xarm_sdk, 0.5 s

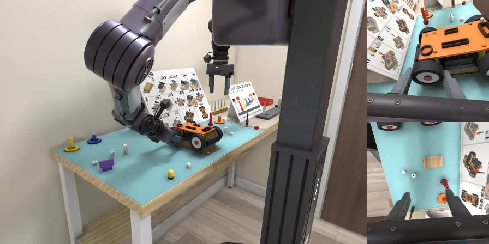R 298 -219 184, 0 0 -100, 100 -1 0, 66. L 322 62 51, 17 -86 -47, -94 0 -34, 55. Base. Camera -258 697 364, 61 -74 -29, -77 -64 1
right.set_servo_cartesian([297.7, -219.0, 184.0, -179.9, 0.0, 89.2])
right.set_gripper_position(514)
left.set_servo_cartesian([322.2, 62.0, 51.2, -144.2, -54.3, -120.6])
left.set_gripper_position(427)
base.move(0.0, 0.0, 0.0)

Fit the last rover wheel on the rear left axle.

right.set_servo_cartesian([297.8, -219.5, 183.9, -179.8, 0.0, 89.2])
left.set_servo_cartesian([321.5, 60.6, 51.4, -143.8, -54.5, -120.9])
left.set_gripper_position(507)
base.move(0.0, 0.2, 0.0)
